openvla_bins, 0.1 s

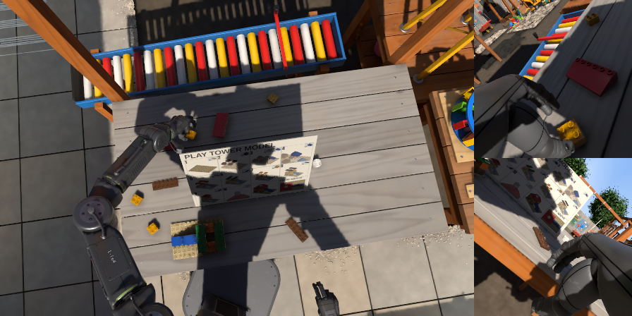R 276 465 1074, -8 -26 96, -14 -95 -27, 42, tips 13 12 105, 19 67 106, 5 67 105, -8 34 55, -18 33 50. L -176 -96 1146, 18 26 95, -43 89 -16, 42, tips 13 -12 105, 20 -66 106, 5 -67 105, -8 -34 55, -18 -33 50. Base. Camera 1933, 1 -17 -98

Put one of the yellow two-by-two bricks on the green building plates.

128 128 128 128 128 128 134 128 128 128 128 128 128 128 128 128 128 128 128 128 128 128 128 129 131 128 128 128 133 128 128 128 128 128 128 128 128 128 128 128 128 128 128 128 128 128 128
